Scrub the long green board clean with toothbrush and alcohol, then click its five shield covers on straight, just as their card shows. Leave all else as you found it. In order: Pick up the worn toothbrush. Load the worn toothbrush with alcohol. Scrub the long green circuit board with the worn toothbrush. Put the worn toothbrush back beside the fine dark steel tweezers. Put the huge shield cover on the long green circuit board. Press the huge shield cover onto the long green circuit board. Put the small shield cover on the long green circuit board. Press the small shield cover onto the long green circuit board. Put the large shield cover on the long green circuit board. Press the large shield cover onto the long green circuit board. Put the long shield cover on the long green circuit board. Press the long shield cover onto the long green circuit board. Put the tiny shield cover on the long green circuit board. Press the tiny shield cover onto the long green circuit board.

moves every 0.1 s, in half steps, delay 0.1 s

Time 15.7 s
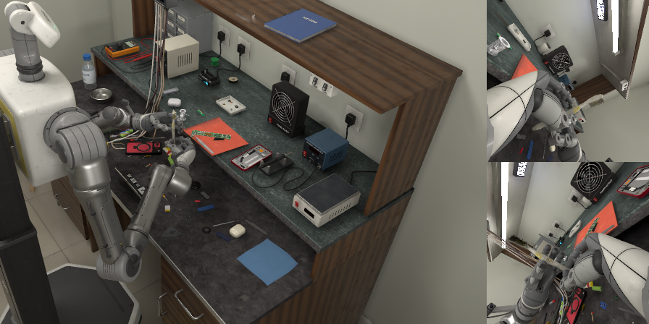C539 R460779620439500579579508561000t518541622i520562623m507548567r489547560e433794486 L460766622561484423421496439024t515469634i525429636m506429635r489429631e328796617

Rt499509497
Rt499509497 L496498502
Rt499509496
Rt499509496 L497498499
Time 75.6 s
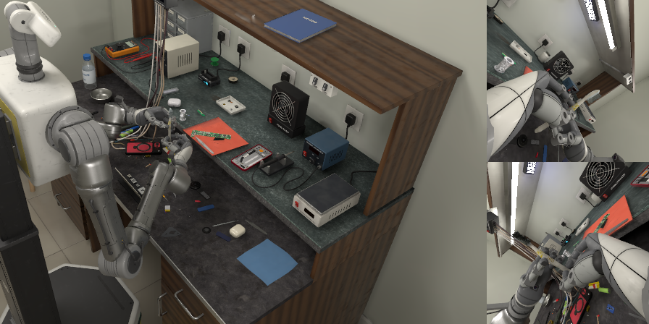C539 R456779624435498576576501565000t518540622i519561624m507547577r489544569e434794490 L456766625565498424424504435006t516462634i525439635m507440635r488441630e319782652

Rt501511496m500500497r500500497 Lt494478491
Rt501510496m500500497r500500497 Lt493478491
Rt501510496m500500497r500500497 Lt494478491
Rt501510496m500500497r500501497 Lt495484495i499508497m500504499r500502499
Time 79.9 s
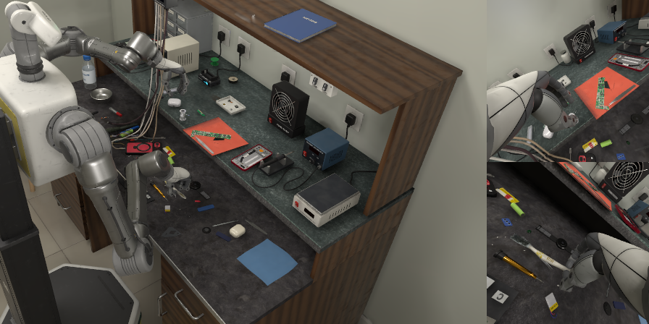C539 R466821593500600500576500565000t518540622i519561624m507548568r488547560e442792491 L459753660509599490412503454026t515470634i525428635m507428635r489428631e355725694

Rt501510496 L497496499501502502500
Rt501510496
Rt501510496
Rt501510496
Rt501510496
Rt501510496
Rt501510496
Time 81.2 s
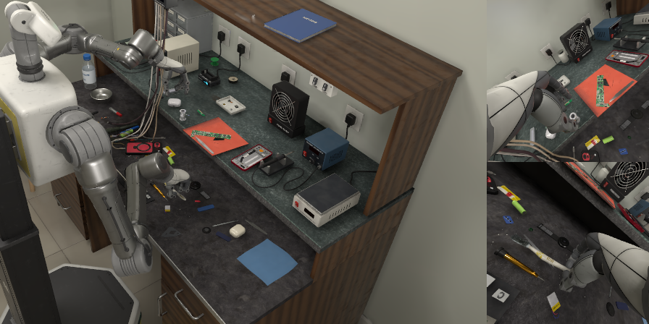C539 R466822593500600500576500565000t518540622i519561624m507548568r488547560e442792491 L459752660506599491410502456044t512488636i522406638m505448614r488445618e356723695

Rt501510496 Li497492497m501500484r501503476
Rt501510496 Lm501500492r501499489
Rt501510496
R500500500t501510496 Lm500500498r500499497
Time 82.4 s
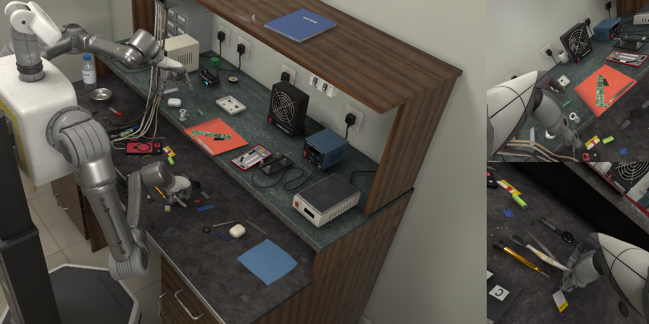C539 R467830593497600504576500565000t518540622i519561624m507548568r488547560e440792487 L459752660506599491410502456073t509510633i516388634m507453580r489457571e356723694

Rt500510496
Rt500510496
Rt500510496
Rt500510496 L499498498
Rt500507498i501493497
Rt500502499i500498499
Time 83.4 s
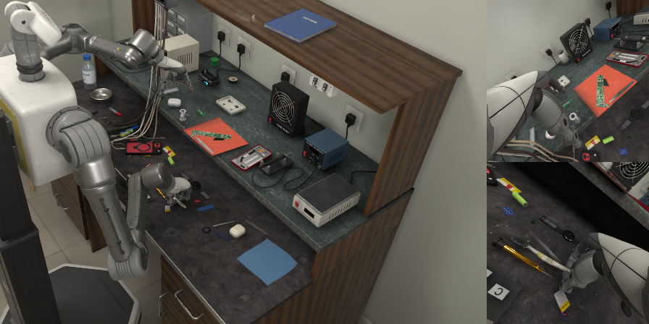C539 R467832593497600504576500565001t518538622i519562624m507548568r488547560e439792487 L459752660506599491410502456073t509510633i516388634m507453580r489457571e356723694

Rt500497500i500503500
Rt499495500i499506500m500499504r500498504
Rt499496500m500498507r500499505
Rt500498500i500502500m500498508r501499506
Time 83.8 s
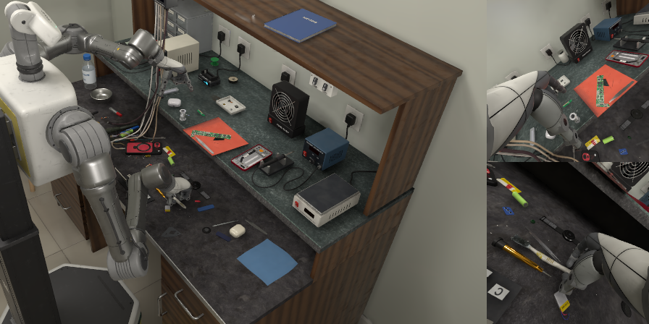C539 R467832593497600504576500565007t517534622i518567624m507547570r488545563e439792487 L460752660506599491410502456073t509510633i516388634m507453580r489457571e356723694

Rm500500507r501499506
Rm500501505
Rr500499504
hold
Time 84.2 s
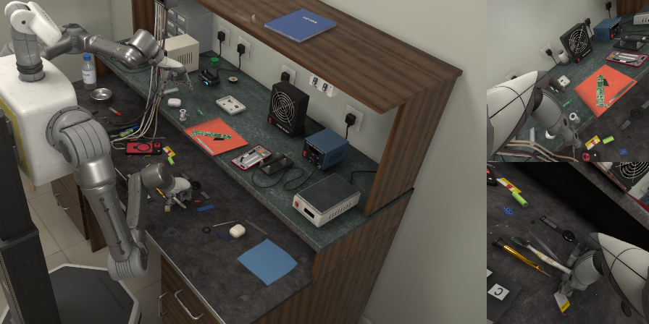C539 R467832593497600504576500565008t517533622i519568624m507547579r489544569e439792487 L460752660506599491410502456073t509510633i516388634m507453580r489457571e356723694

hold
R499482498m500500501e512496501 L497502488502510499500t500496501i500502501
R499460498e516496506 L494506477503522501500t501493501i500505501
R502426495500502500500e520496510 L490512459505540502500t501491500i500508501
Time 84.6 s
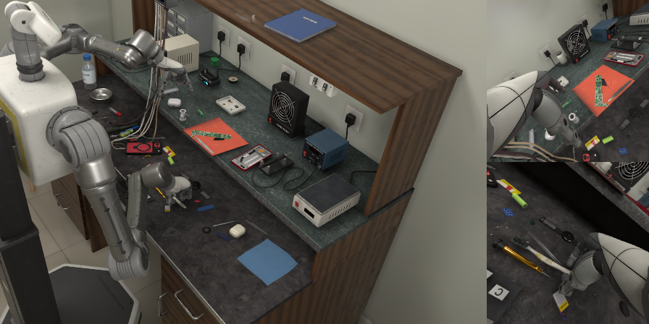C539 R467829593497600504576500565008t517533622i519568624m507547580r489544571e440792487 L459752659506599492408502461069t509507634i516390635m507453580r489457571e356723694

R510404489500504500500e526496514 L486518445507556501500t502490500i500509500
R540412473500512500500e532492507 L483520435509566500500t502491500i500510500
R572436456498520501500e533488496 L482522431507572501500t502491497i500510498
R592460438497526499500e531482477 L483522431507574501500t502490493i500510494
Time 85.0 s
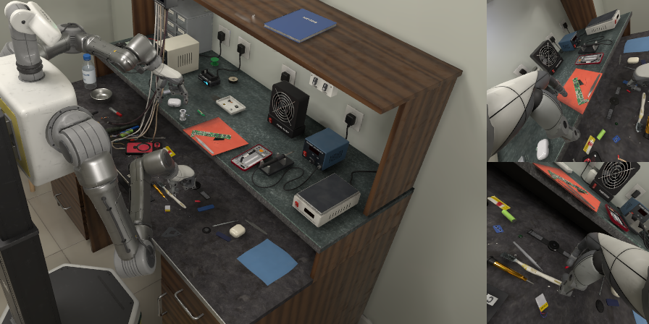C539 R472813589497600505579500561008t517533622i519568624m507547580r489544571e445791488 L456757647502600496400502501050t511495634i516403635m507453580r489457571e355723695

R600474421497528499500e526478461 L485522430507572501500t503490490i500510491
R599482408497530499500e518476448 L482522429508572503500t502491491i500509490
R595484396497530499500e513472441 L480520428508574503500t502491495i500509494
R588484386497530497500e507470433 L481520430507574501500t502492498i501509498
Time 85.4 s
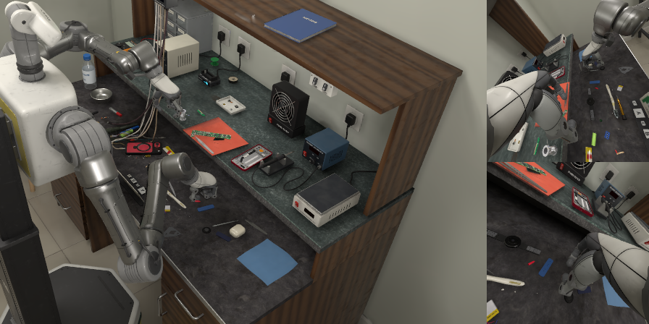C539 R493808572497600504590501543008t517533622i519568624m507547580r489544571e450787480 L453762634500600502414499551029t514481623i516417624m507453580r489457571e358720695

R581484379497530497500e499468430 L481522430507572501500t501494500i501504500
R570482375497530497500e490468430 L481522430508572503500i501505500
R560482373497530499500e483468431 L481522430508572503500t500497500i500503500
R549484372497530499500e477468431 L482522431508572503500t499504501i501505499
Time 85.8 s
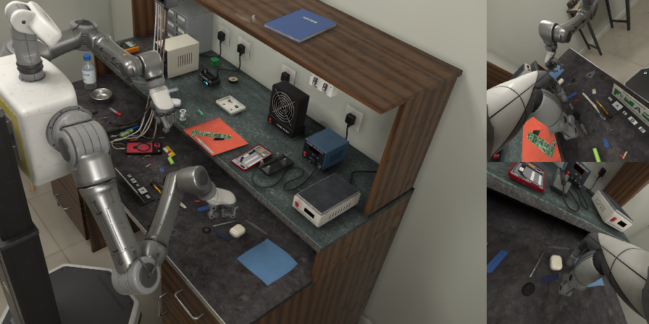C539 R509804547498600503597501523008t517533622i519568624m507547580r489544571e449780465 L449767619502600509451493587019t516474622i518425624m507453580r489457571e368717693

R539484374497528497500 L481522434507574501500t500499500i500501500
R528484379497528497500 L481524445505574502500t500496499i500502499
R519484390497528497500 L482526460502572504500t501490497i501507498m500500497r500499498
R513486408497524497500 L483528477500572504500t500499499i499500500m500500501r500499500
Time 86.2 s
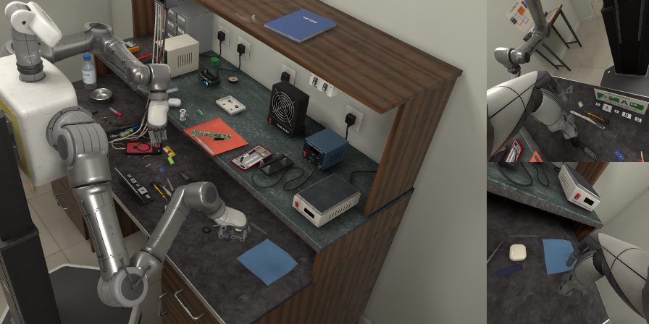C539 R518801521499600502600501503008t517533622i519568624m507547580r489544571e443773451 L446772607506599511502488599015t516472622i518428623m507453580r489457571e383717687

R507488429497520499500 L483530488497572503500i499497501m500500501r500500501
R501492453497514499500 L486530493497572503500t499503501
R498494472497508499500 L486530493497572503500
L486530493497572503500
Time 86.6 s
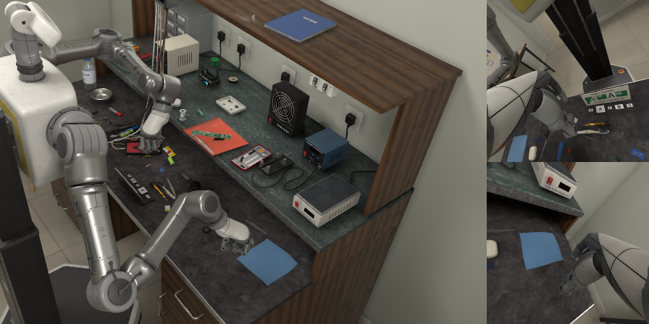C539 R519800508500600501600500491008t517533622i519568624m507547580r489544571e437771445 L443779604509599505552491585016t516472622i518427623m507453580r489456572e392719681

R498498496 L485532496498572505500
L485532496498572505500
L487532495498572505500
L486532493497572503500
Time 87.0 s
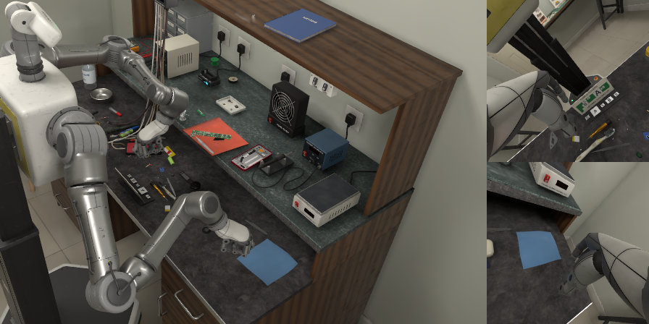C539 R519800507500600500599500490008t517533622i519568624m507547580r489544571e436770445 L441786602506600498588495547016t516472622i517427623m507453580r489456572e401722674

L486532493497572503500e542506457
L487530495499572503500e546484457
L487530495499574503500e550470455
R497498499 L488530492497572503500e552458451
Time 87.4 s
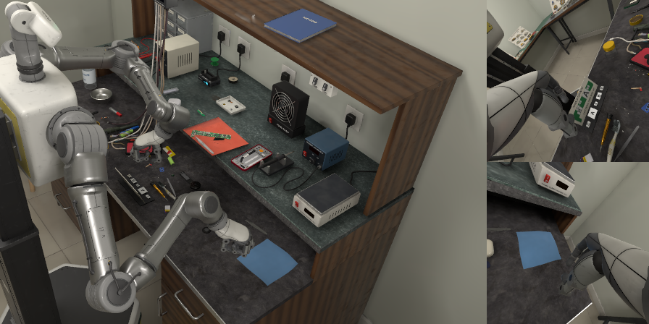C539 R519799507500600500599500490008t517533622i519568624m507547580r489544571e437770445 L438792601501600493600498496016t516472622i517427623m507453580r489456572e409723665

L488532492497572503500e542474457
L487530495496570502500e531490462
L486528493496568502500e522506466
L489524494498558501500e521500468
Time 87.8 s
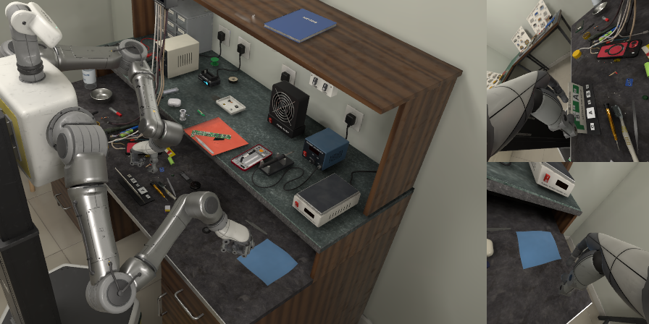C539 R519800507500600500599500490008t517533622i519568624m507547580r489544571e437770445 L436799599495599491585500447016t516472622i517427623m507453580r489456572e418718657

L490520493498546501500e525478469
L494512496498532501500e521474475
L495506498500520500500
L496502500500510500500
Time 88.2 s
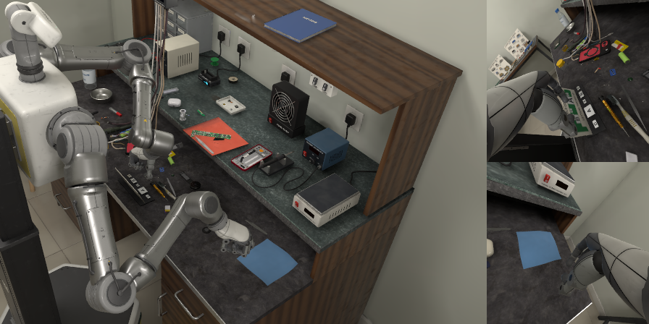C539 R519800507500600500599500490008t517533622i519568624m507547580r489544571e437770445 L434803598491599492565500424016t516472622i517427623m507453580r489456572e422715651

hold
hold
hold
hold
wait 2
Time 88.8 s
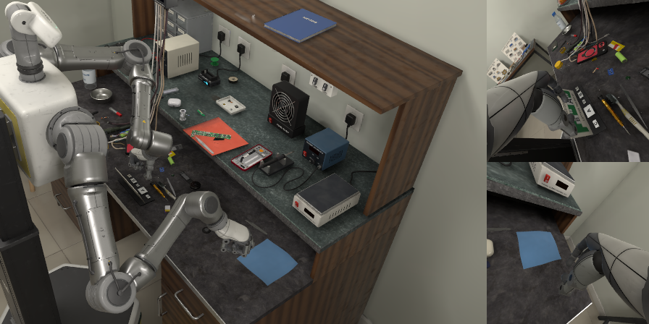C539 R519800507500600500599500490008t517533622i519568624m507547580r489544571e437770445 L434804598490599492563500422016t516472622i517427623m507453580r489456572e423715650

R496498502 L496500502
hold
R496496502
hold
hold
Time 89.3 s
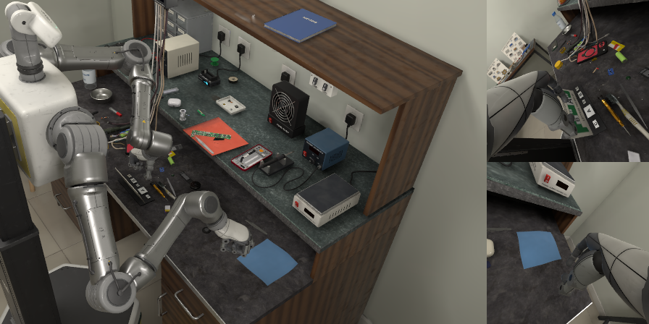C539 R519799507500600500599500490008t517533622i519568624m507547580r489544571e437770445 L434804598490599492563500422016t516472622i517427623m507453580r489456572e423715650

L495510503
L494524505
L492546510503500501500
L491562515503500503500
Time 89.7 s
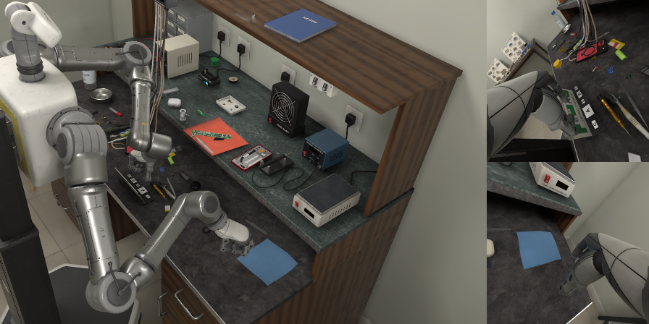C539 R519799507500600500599500490008t517533622i519568624m507547580r489544571e437770445 L434807599490599492563500422016t516472622i517427623m507453580r489456572e422716650

L491562513
L492552510503500501500
L493536508
L494522505
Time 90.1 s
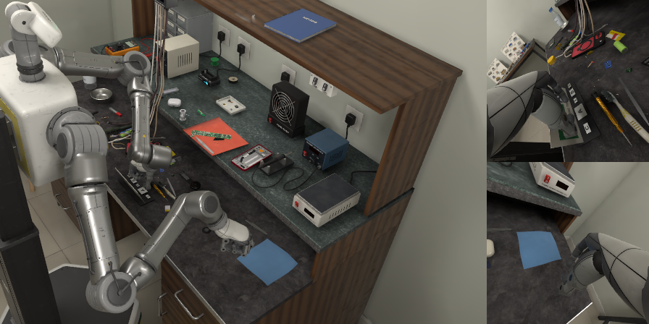C539 R519799507500600500599500490008t517533622i519568624m507547580r489544571e437770445 L432820602488599495563503422016t516472622i517427623m507453580r489456572e421725648

L495510504
hold
L498498501
hold
hold
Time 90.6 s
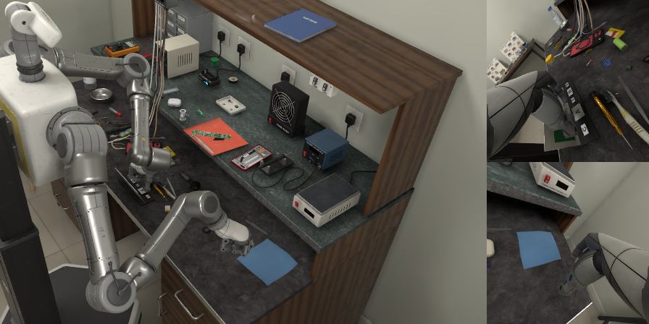C539 R519799507500600500599500490008t517533622i519568624m507547580r489544571e437770445 L432822602488599495563503422016t516472622i517427623m507453580r489456572e421727648

hold
L497504499
L497510499
L498518501
L498524501
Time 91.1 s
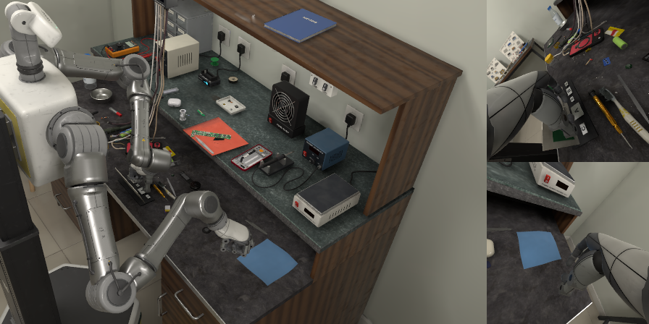C539 R519799507500600500599500490008t517533622i519568624m507547580r489544571e437770445 L432823602488599495563503422016t516472622i517427623m507453580r489456572e420727648

L498526501
L497522499
L497514499
L496508502500502500500
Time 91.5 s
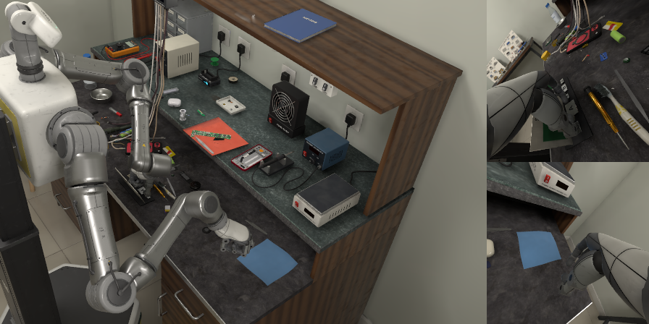C539 R519799507500600500599500490008t517533622i519568624m507547580r489544571e437770445 L432829602488599495563503422016t516472622i517427623m507453580r489456572e420731646

hold
L498500501
hold
hold
